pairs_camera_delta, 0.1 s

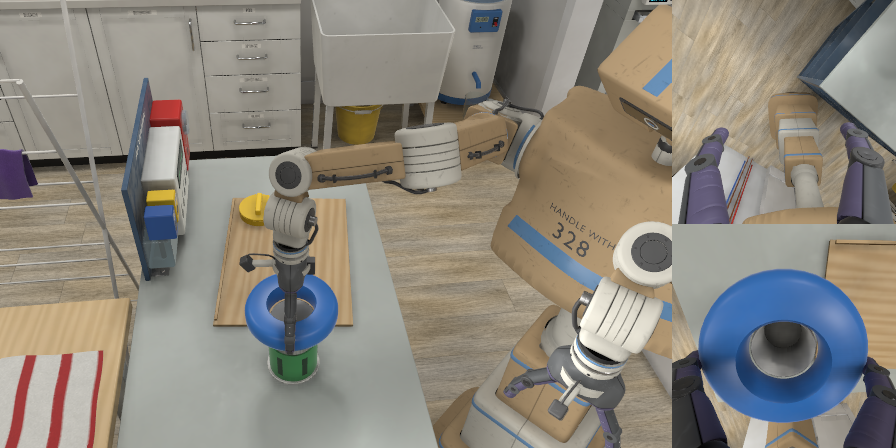R -80 157 1097, -3 73 68, 0 -68 73, 126, tips 0 -91 135, 0 91 136. L 307 273 815, -3 74 68, -74 -47 48, 126, tips 0 75 146, 0 -74 147. Base. Camera 1911, 4 -74 -68

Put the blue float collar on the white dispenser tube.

R: position x=-1 y=+16 z=+14 rotation rx=+0.0 ry=-0.1 rz=+0.0 thumb thumb_x=+0 thumb_y=+27 thumb_z=+11 index index_x=+0 index_y=-46 index_z=+14 | L: position x=+0 y=+0 z=+0
